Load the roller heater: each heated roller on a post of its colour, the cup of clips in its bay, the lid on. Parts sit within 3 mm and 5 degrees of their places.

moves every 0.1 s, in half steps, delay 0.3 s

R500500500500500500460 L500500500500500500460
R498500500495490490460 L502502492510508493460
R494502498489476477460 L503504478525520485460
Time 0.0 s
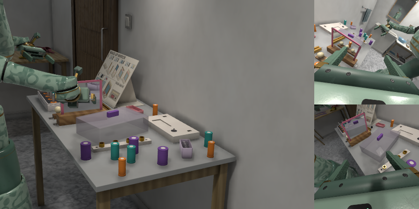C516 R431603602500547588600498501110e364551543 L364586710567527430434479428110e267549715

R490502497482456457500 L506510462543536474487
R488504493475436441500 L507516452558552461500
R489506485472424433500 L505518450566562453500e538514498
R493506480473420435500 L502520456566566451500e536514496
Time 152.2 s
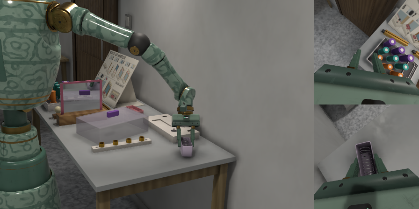C516 R536649608504587451400500493042e485550624 L323609800534578553584500446034e250530739

R473406525500482502500e490402466
R464412536500482502500e484416467
R454422544500482502500
R447436553500482502500
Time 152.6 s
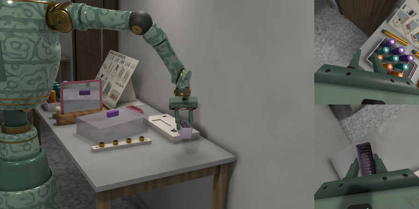C516 R533630611509587452402500482041e487528617 L323609800534578553584500447034e250530739

R439446561500480502500
R435456565500478500500
R433464568500478500500
R430472570500480502500
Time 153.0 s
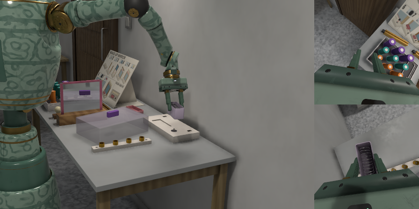C516 R523614621515588454405500469041e483512611 L323609800534578553584500447034e250530739

R430478570500480502500e502504502
R430484570500478502500
R430484572500478502500
R428484572498478500500
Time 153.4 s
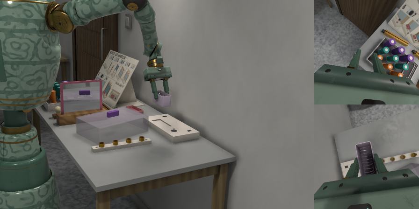C516 R509606635523587457411500454041e481506610 L323609800534578553585500447034e250530739

R430484570500478500500
R428484570500476502500
R430484570500476502500
R430484570500478500500
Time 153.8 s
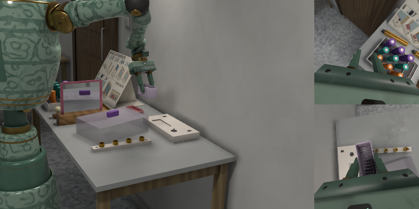C516 R493603651530587461420500440041e484510613 L323609800533578553585500447034e250530739

R428484570498478500500
R430486570498478500500e505622564
R430486572500476502500e500592584
R434486570500476502500e501546598
